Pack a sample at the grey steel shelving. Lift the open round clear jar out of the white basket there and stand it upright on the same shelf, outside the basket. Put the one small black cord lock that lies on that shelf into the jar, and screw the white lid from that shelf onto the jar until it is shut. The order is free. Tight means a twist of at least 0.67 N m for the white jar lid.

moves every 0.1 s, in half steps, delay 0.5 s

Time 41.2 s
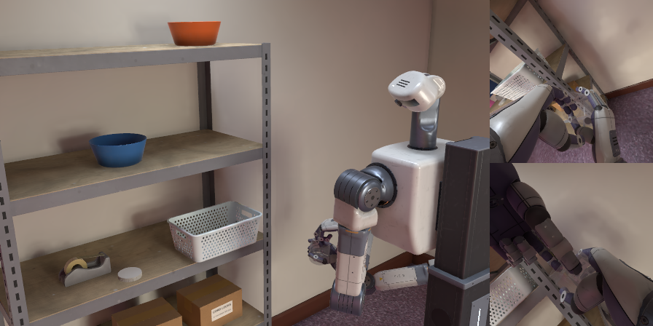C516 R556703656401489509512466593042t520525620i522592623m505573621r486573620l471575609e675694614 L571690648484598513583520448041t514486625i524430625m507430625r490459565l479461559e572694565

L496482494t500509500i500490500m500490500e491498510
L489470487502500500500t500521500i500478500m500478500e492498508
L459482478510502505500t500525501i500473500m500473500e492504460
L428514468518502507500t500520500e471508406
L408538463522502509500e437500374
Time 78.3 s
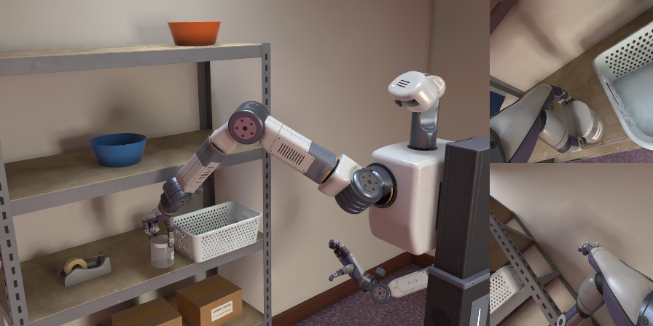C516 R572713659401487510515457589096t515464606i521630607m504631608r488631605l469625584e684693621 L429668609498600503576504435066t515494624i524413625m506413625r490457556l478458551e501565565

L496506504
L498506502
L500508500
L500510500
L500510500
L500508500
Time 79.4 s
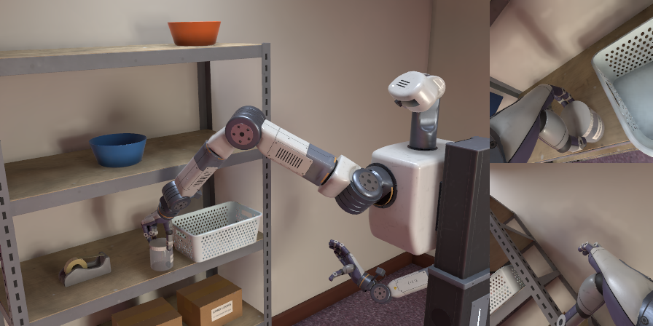C516 R572713659401487510515457589096t515464606i521630607m504631608r488631605l469625584e684693621 L428671610498600503576504435066t515494624i524413625m506413625r490457556l478458551e499568565

hold
hold
Lt502486499i499507500m501507499
Lt500498500i500501500m500501500
L502500500t500502500i500498500m500498500
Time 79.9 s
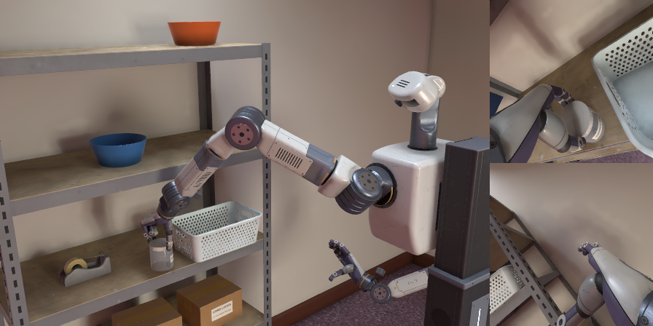C516 R572713659401487510515457589096t515464606i521630607m504631608r488631605l469625584e684693621 L428671610498600503576504435066t514494624i524413625m506413625r490457556l478458551e499568565

Lt500503500i500496500m499496500
Lt500507500i500492500m500492500r500501501l500501501
Lt501513500i500487500m500486500r500501504l500500503
Lt500510500l500501504
Lm500494500r500501507l501503504
Lt500501500l501502504
Lr500501505
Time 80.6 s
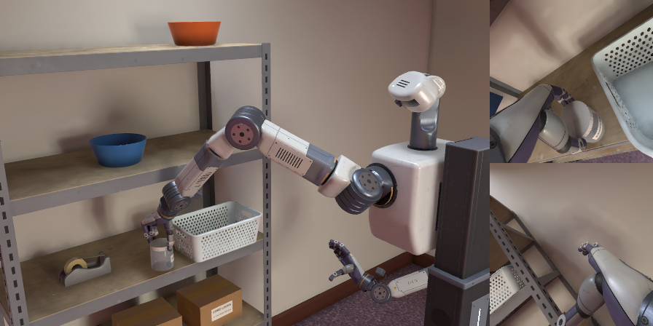C516 R572713659401487510515457589096t515464606i521630607m504631608r488631605l469625584e684693621 L428671610498600503576504435075t514498624i524408625m506409625r490458556l478458551e499568565

Lr500500502
Ll500500502
Lr500500501
hold
L500496498
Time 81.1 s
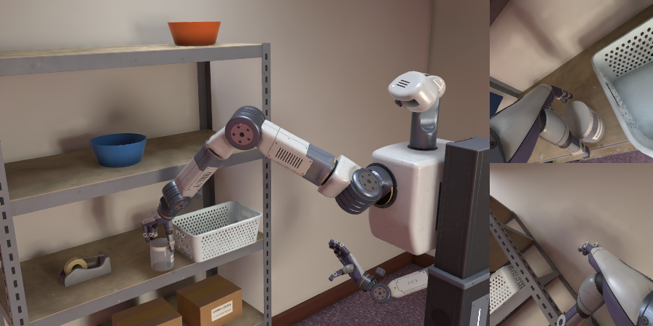C516 R572713659401487510515457589096t515464606i521630607m504631608r488631605l469625584e684693621 L428671610498600503576504435096t515509624i524397625m506398625r490460565l478461558e499568565

L500488496
L502476494
L506462492
L515458481e521464479
L534464460e521460445
L548476437e522462419
L556482429
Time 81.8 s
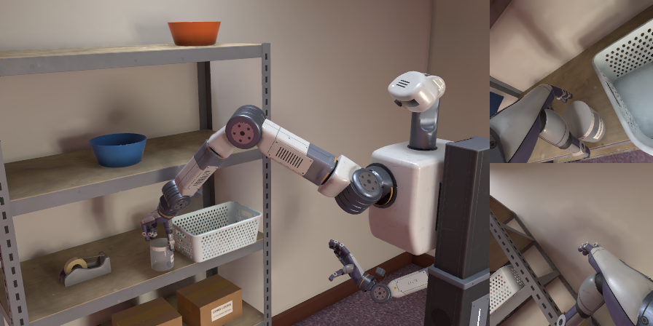C516 R572713659401487510515457589096t515464606i521630607m504631608r488631605l469625584e684693621 L428668609498600503576504435096t515509624i524397625m506398625r490460566l478461559e500566565

L554486429
L549488441
L541492450
L530494462
L520496473
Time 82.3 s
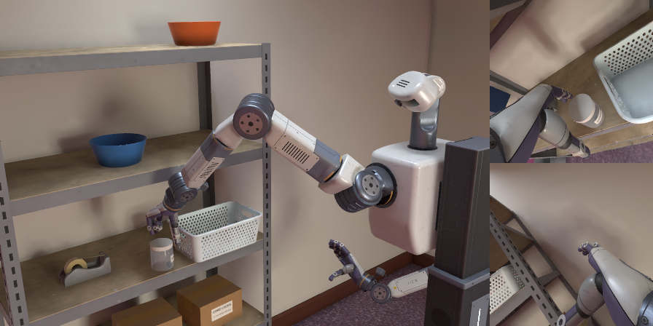C516 R572713659401487510515457589096t515464606i521630607m504631608r488631605l469625584e684693621 L438661597497600504576505435096t515509624i524397625m506398625r490460566l478461559e506557551

L509498486
hold
hold
hold
hold
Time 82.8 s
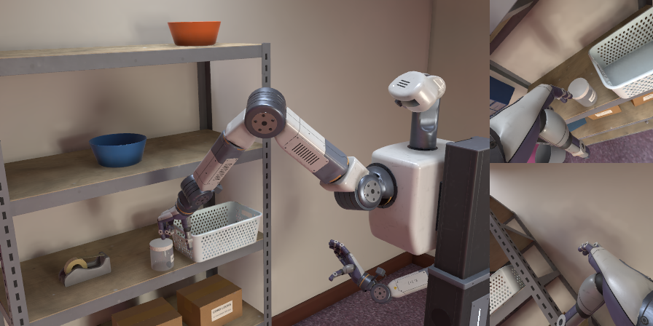C516 R572713659401487510515457589096t515464606i521630607m504631608r488631605l469625584e684693621 L446659587497600504576504435096t515509624i524397625m506398625r490460566l478461559e512553537

hold
hold
hold
hold
hold
